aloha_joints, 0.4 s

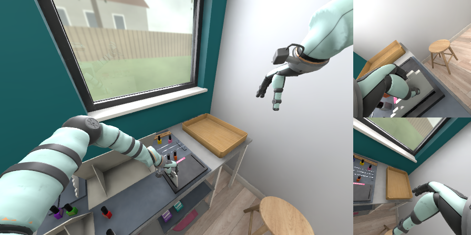R joints 118 73 -75 99 -120 103 -158, 495 -201 557, 0 0 -100, 100 0 0, 81, tips 13 -10 103, 18 89 104, 3 90 105. L joints 95 40 -130 86 36 6 82, 503 101 98, -16 -14 -98, -70 71 1, 1, tips 13 -33 104, 17 -47 105, 4 -46 104. Torso joints 303. Base. Head 9 27. Camera 121 14 696, 85 14 -51, 16 -99 -1
[1.662, 0.702, -2.276, 1.510, 0.632, 0.110, 1.425, 0.02, 0.013, -0.033, 0.104, 0.017, -0.047, 0.105, 0.004, -0.046, 0.104, 2.058, 1.273, -1.314, 1.734, -2.097, 1.796, -2.763, 1.00, 0.013, -0.010, 0.103, 0.018, 0.089, 0.104, 0.003, 0.090, 0.105, 0.303, 0.000, 0.000, 0.000, 0.162, 0.464]

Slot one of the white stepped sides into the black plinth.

[1.661, 0.706, -2.276, 1.512, 0.630, 0.110, 1.423, 0.00, 0.012, -0.043, 0.101, 0.017, -0.042, 0.103, 0.004, -0.041, 0.101, 2.058, 1.273, -1.314, 1.734, -2.097, 1.796, -2.763, 1.00, 0.013, -0.010, 0.103, 0.018, 0.089, 0.104, 0.003, 0.090, 0.105, 0.303, 0.000, 0.000, 0.000, 0.162, 0.464]
